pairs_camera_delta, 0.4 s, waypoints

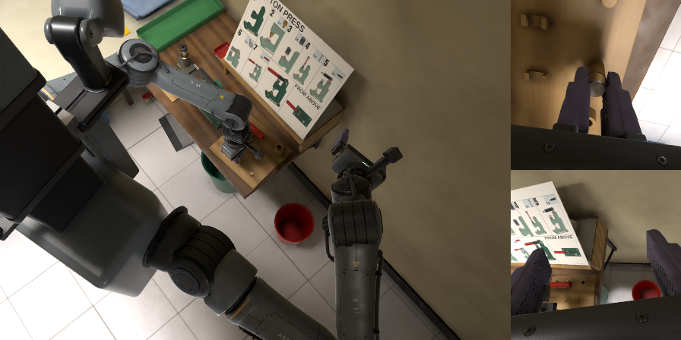R 240 -46 908, 30 -47 83, 79 61 6, 94. L -61 -47 1363, -2 36 93, -71 65 -27, 16. Base. Camera 1310, 3 -36 -93

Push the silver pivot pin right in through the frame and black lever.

L: position x=-8 y=-29 z=-60 rotation rx=-1.9 ry=+3.2 rz=-7.0 grip=-16 | base forward=+0 left=+0 turn_left=+0.0
